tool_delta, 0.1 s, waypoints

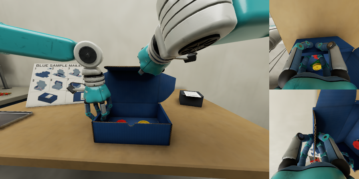R 41 4 329, -12 28 95, -71 65 -28, 0, tips 0 -7 120, 7 0 123, 0 7 122, -8 0 121. L -125 180 298, 1 99 11, -65 -8 75, 11, tips 0 14 121, 13 0 123, 0 -11 122, -10 0 122. Base. Head 0 14. Camera 245, 0 25 97, 100 0 0

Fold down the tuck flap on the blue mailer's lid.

R500500500500500500500t500498500i502500500m500502500r498500500 L500500500500500499499t500502500i502500500m500498500r498500500 B500500500
